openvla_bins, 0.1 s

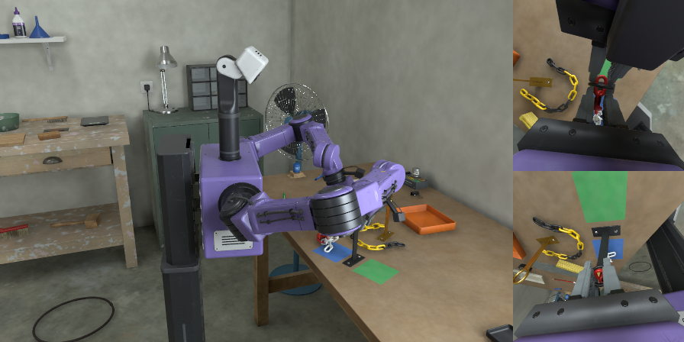R 319 155 1310, -14 68 72, -73 42 -54, 20. L 291 145 1341, 38 92 10, -73 37 -58, 20. Base. Camera 1536, -1 -94 -34

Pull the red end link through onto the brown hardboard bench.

128 128 128 128 128 128 0 128 128 128 128 128 128 122 128 128 128
